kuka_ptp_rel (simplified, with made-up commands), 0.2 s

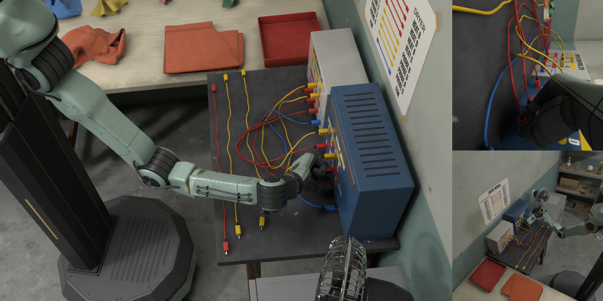R joints 15 33 75 55 -83 -128, 788 5 49, 76 16 -63, -20 98 0, 0, tips 19 44 148, 21 70 151, 8 54 76, -13 51 67. Torso joints 592. Base. Camera 714 -761 1222, -16 58 -80, 98 17 -7

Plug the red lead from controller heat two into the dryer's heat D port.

PTP_REL {A1 -0.02, A2 0.05, A3 -0.57, A4 0.46, A5 0.79, A6 -0.99}
GRIP(0.3)
